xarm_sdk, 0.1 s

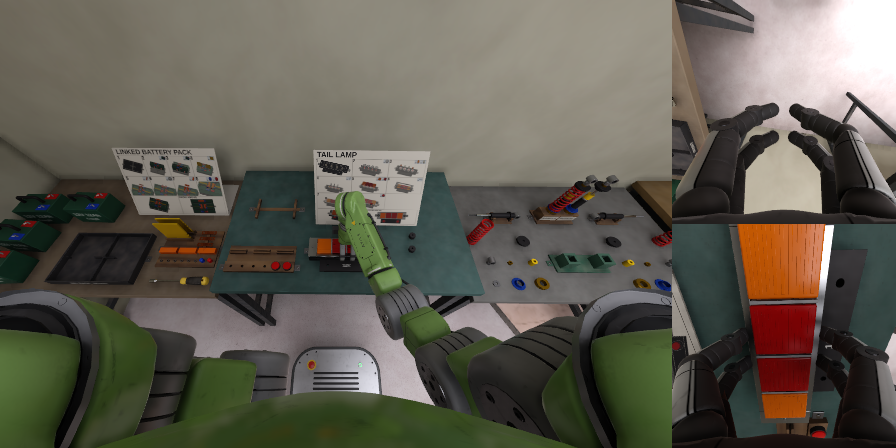R 506 -40 38, -1 0 -100, -100 0 1, 73, tips 19 -45 147, 18 45 146, -18 44 147, -18 -45 147. L 91 588 124, 0 15 -99, -99 -14 -2, 10, tips 18 13 146, 18 -13 146, -18 -13 146, -18 13 146. Base. Head 0 57. Camera 102 1 818, 54 0 -84, 0 -100 0
right.set_servo_cartesian([505.5, -40.2, 38.2, 179.3, 0.2, -90.0])
right.set_gripper_position(495)
right.move_thumb(18.9, -44.8, 146.6)
right.move_index(18.4, 44.7, 146.5)
right.move_middle(-18.4, 44.3, 146.5)
right.move_ring(-18.4, -45.2, 146.6)
left.set_servo_cartesian([91.3, 588.1, 123.7, -178.6, 8.5, -81.7])
left.set_gripper_position(71)
left.move_thumb(18.4, 13.0, 146.0)
left.move_index(18.4, -13.5, 146.4)
left.move_middle(-18.4, -13.2, 146.1)
left.move_ring(-18.4, 13.2, 146.4)
base.move(0.0, 0.0, 0.0)
head.move(-0.1, 56.9)

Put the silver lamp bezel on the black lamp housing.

right.set_servo_cartesian([505.5, -40.2, 33.6, 179.4, 0.3, -90.0])
right.set_gripper_position(394)
right.move_thumb(18.8, -19.0, 142.0)
right.move_index(18.4, 5.2, 136.7)
right.move_middle(-18.4, 5.3, 137.6)
right.move_ring(-18.4, -3.6, 136.8)
left.set_gripper_position(70)
left.move_thumb(18.4, 13.1, 146.0)
left.move_middle(-18.4, -12.7, 146.0)
left.move_ring(-18.4, 13.4, 146.1)
base.move(-0.1, -0.1, 0.0)
head.move(0.0, 56.8)
